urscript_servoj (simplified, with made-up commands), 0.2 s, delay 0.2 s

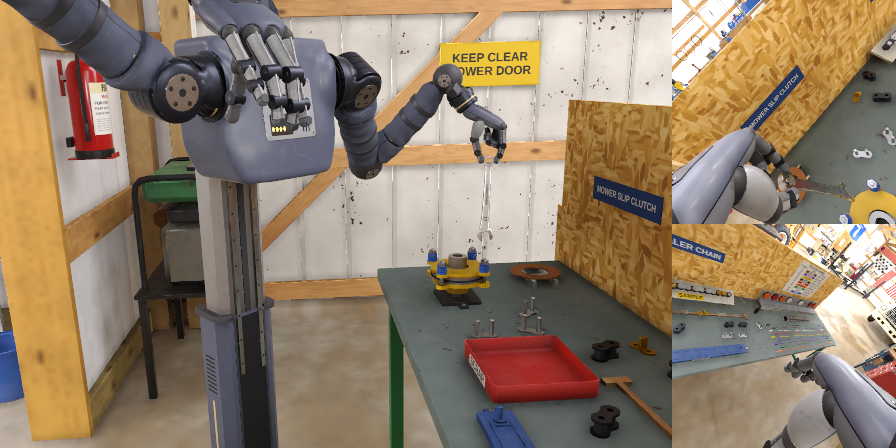R joints -8 125 18 112 104 -52 36, 503 -346 520, 0 0 -100, 100 0 0, 96, tips 15 -12 123, 21 106 124, 4 106 125, -13 107 122, -28 104 102. L joints -36 34 79 135 59 -99 13, 226 546 354, 1 0 -100, -84 -55 -1, 10, tips 16 -29 124, 16 -63 125, 7 -45 63, -10 -43 56, -22 -42 51. Torso joints 927. Base. Camera 1010 -725 553, -71 67 -24, 69 72 -3
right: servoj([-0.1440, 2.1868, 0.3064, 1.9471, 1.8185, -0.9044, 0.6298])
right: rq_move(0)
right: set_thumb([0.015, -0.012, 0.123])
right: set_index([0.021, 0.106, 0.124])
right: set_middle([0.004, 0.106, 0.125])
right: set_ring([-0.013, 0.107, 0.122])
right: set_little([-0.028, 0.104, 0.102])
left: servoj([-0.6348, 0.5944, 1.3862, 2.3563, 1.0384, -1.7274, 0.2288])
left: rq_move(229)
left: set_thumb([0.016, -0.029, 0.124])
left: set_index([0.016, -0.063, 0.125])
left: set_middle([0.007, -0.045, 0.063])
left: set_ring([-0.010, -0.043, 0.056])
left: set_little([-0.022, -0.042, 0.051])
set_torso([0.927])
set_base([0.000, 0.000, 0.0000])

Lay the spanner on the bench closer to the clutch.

right: servoj([-0.1438, 2.1877, 0.3078, 1.9457, 1.8202, -0.9057, 0.6287])
left: servoj([-0.7908, 0.3322, 1.6969, 2.4114, 1.2861, -1.7094, -0.0116])
left: rq_move(255)
left: set_thumb([0.017, -0.047, 0.118])
left: set_index([0.018, -0.045, 0.119])
left: set_middle([0.007, -0.045, 0.062])
left: set_little([-0.021, -0.041, 0.051])
set_torso([0.926])
